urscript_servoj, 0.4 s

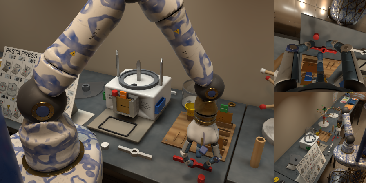R joints 59 35 -12 116 14 32 -142, 211 -382 76, 1 1 -100, 49 87 2, 35, tips 0 -26 146, 22 13 146, -22 13 146. Torso joints 570. Base. Camera -427 -347 654, 85 20 -48, 22 -97 -2
servoj([1.0326, 0.6055, -0.2027, 2.0169, 0.2418, 0.5533, -2.4720])
rq_move(191)
set_thumb([0.000, -0.026, 0.146])
set_index([0.022, 0.013, 0.146])
set_middle([-0.022, 0.013, 0.146])
set_torso([0.570])
set_base([0.000, 0.000, 0.0000])

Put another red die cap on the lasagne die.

servoj([1.0683, 0.6485, -0.1944, 1.9902, 0.2436, 0.5304, -2.4996])
rq_move(192)
set_middle([-0.022, 0.013, 0.147])
